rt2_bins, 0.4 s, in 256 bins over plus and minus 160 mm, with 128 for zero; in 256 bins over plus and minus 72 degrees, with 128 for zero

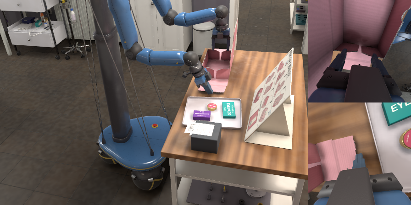R 541 -246 18, 41 14 -90, -2 -99 -16, 0. L 551 145 83, 1 0 -100, -100 2 -1, 76. Base. Camera 739 -1763 990, -27 79 -56, 96 27 -8

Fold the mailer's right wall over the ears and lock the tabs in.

0 128 128 132 170 128 127 254 128 128 128 128 128 128 44 128 128 128
